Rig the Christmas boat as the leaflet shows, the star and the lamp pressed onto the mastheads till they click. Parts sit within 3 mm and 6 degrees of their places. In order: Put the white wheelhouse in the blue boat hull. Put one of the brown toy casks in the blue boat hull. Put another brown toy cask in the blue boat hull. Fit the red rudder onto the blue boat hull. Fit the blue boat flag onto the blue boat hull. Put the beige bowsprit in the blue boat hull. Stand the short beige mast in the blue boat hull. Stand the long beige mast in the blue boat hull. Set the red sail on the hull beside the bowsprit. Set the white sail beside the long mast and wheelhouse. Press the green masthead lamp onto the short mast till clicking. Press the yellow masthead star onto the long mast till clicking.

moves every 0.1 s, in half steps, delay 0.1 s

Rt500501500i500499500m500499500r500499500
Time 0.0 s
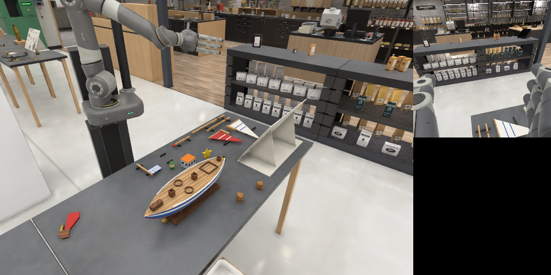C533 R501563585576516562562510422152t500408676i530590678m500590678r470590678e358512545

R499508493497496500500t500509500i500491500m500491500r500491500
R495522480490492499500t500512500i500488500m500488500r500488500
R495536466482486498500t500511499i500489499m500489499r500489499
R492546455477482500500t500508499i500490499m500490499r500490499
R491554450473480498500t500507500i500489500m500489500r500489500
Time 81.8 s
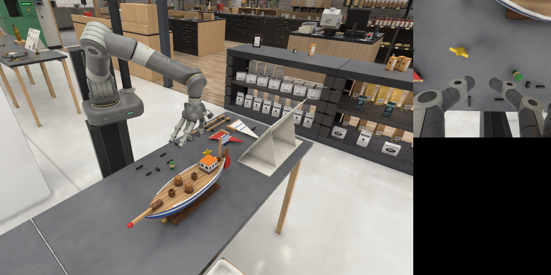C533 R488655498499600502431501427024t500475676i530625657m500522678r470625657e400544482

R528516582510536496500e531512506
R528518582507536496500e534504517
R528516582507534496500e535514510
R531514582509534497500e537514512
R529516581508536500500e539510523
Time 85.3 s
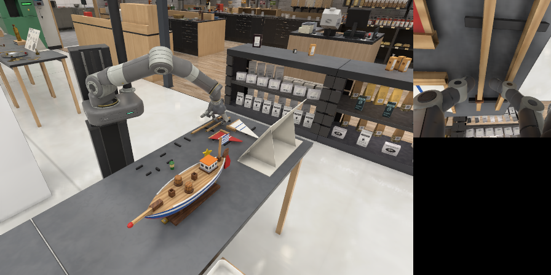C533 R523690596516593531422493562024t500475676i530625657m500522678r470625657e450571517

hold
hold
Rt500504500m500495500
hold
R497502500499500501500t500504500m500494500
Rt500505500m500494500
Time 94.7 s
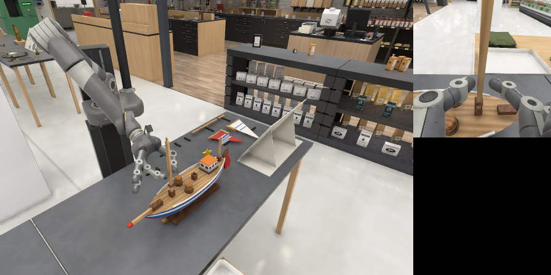C533 R467641412567534434430498428022t500476676i530625657m500521678r470622660e361541476

R476488524
R466484542t500499500m500501500
R469484556504504501500
R487494572511510500500
R511508588518516502500r500503497
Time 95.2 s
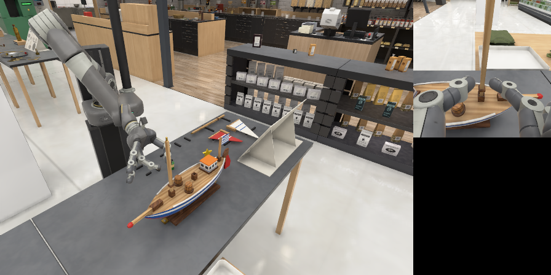C533 R461638422565536433429500430023t500476676i530624657m500522678r470623659e359535483

R528518594523518503500
R538520595525520503500
R539520594525522503500
R536520596524522504500
R529518598523520503500
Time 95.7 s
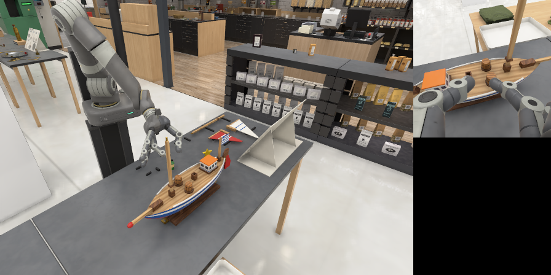C533 R468643448552552432417512446024t500476676i530624657m500522678r470623659e374526495

R522518599523518503500e544488536
R519520599525518503500e539492529
R523520598525520503500e542498523
R529520598524520504500e545504517
R530520596525520503500e545508512
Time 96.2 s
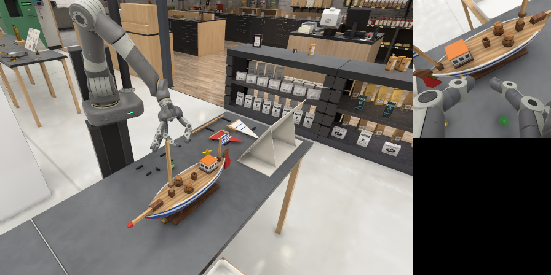C533 R474648475539567437408521466024t500476676i530624657m500522678r470623659e387524504

R530520596525520503500e547512505
R530520596525520503500e548516500
R530520596525520503500e548518500
R529520595525518503500e548522500
R528520594524518502500e550524499
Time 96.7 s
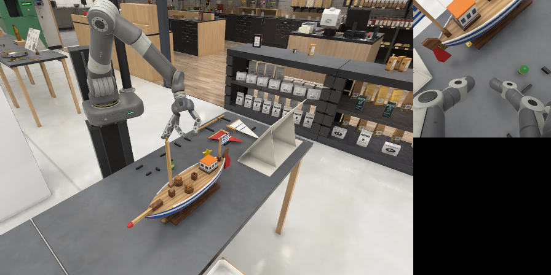C533 R482654502526582448403524490024t500476676i530624657m500522678r470623659e400527506

R528520594524520502500e551526500
R528520594525520503500e551528503
R528520594525518503500e548528503
R528520594524518502500e548530503
R528520591524520502500e548532506
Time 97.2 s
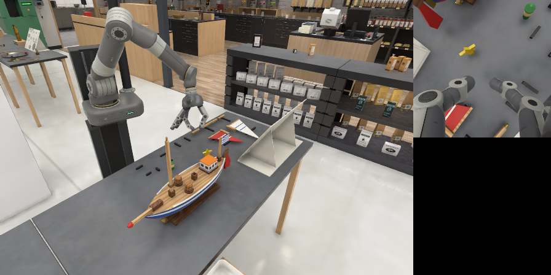C533 R489660529515592464403521514024t500476676i530624657m500522678r470623659e414534507

R528520591524520502500e547532507
R528520594524518502500e545534506
R528520594525518500500
R526520592527520502500
R526520592525518503500
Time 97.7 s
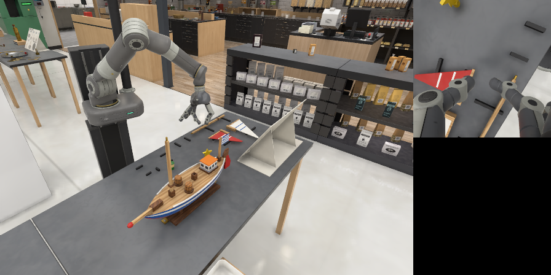C533 R496666555508598484408514537024t500476676i530624657m500522678r470623659e428544510

R526520592524518502500
R526520592525520500500
R526520592525520500500e535540510
R525520588524518499500e535542510
R523520584523516500500
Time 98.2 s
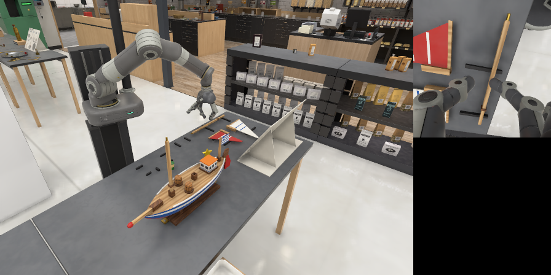C533 R503672582505600506417501555024t500476676i530624657m500522678r470623659e439554515

R521516569520514500500
R514512551514512500500
R508506528510506499500
hold
R500498500
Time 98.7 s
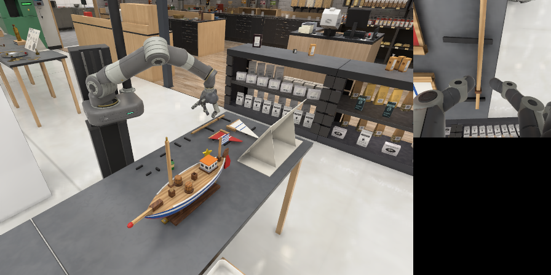C533 R508675597505598518423492563024t500476676i530624657m500522678r470623659e446562519

hold
hold
R501518499
R500536497
R499544499
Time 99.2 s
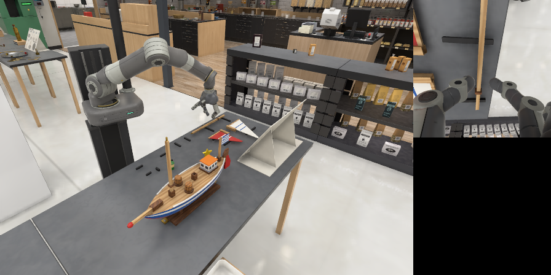C533 R507678597505598519423492563024t500476676i530624657m500522678r470623659e446563518

R497544500
R497536500499500499500
R500530500
R500524500
R500520497
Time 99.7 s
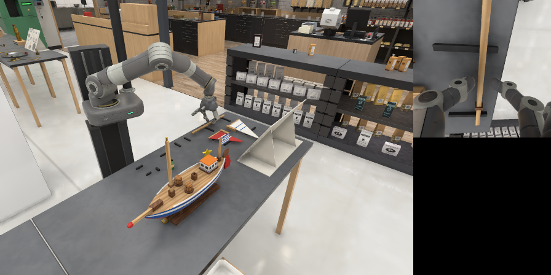C533 R507688597506598518423493563024t500476676i530624657m500522678r470623659e449568520

R499512499
hold
Rt500506500m500494500r500502498
hold
Rm500494500
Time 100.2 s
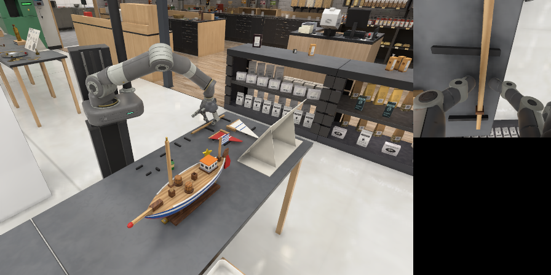C533 R508690596506598518423493563020t500477676i530624657m500520679r470622659e450569520

Rt500506500m500494500
R499502501t500506500m500494500
Rm500494500
Rt500501499m500498499
Rt500504498i500498501m500493497r500502498
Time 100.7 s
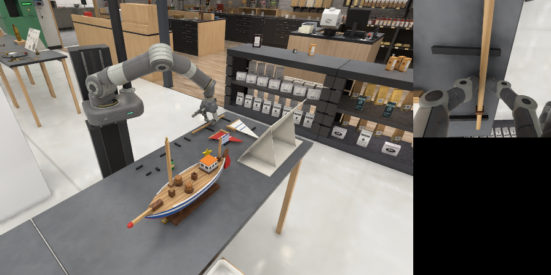C533 R508690596506598518423493563007t500484677i530624657m500514679r470621660e450569520

Rt500507496i500494505m500488494r500499501
Rt500510496i500493506m500484493r500494505
Ri500492506r500492506
Ri500492506r500491507
Ri500492506m500486494r500493505
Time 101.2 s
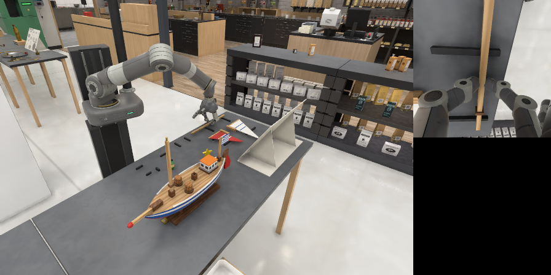C533 R507691597506598518423493563005t500484675i530616664m500512678r470615665e450569520

Rt500508497i500492505m500488495r500493505
Rt500505498i500492505m500493497r500496503
R500494500t500504499i500492505m500494498r500498501
R500482500i500492504r500502498
R499464493i500495503r500503498
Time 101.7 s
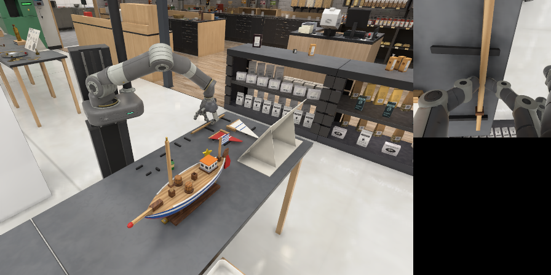C533 R507690597506598518423493563006t500484676i530605671m500513678r470607671e450569520

R496450482494496500500i500498501r500506496
R495444458486492500500
R492448432479486498500m500492497e472458488
R488454414473480498500t500505498i500498501m500491496r500501499e469458486
R487460404470478498500t500506498i500496502m500489496r500499500e468456493
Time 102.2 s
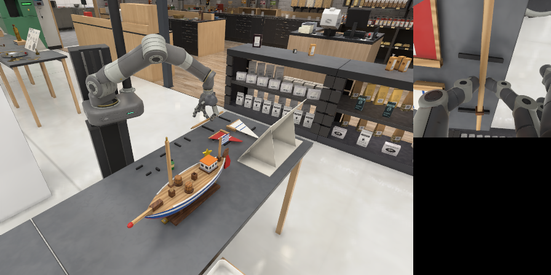C533 R506676585506600507418501557006t500484676i530601673m500513678r470610669e444559518

R487462404467478498500t500507497i500495502m500488495e466456497
R487464404467480498500t500508497m500487495r500501499e467460498
R487464401467480498500t500509496i500497501m500486494r500503498e465460498
R487464401467478498500i500498501e463460500
R487462401467480498500e463462500
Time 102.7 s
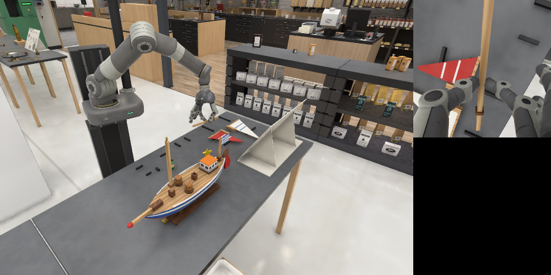C533 R502666557510597480408517535005t500484676i530596675m500512678r470603673e434547515

R485462402467480498500e463464500
R485464402467478498500e462466498
R487464404467480498500e462468498
R487464401467480498500
R485466402467480498500
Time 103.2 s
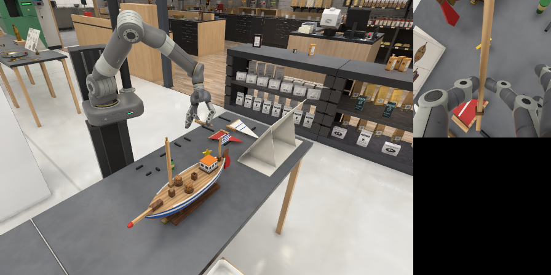C533 R499655530519587455404526509005t500485675i530595676m500513678r470604673e423537514

R485464402469480497500
R487464404469478497500e456474495
R485464402469478497500e458478491
R485466402469480497500e458478494
R484466404469480497500e459482495
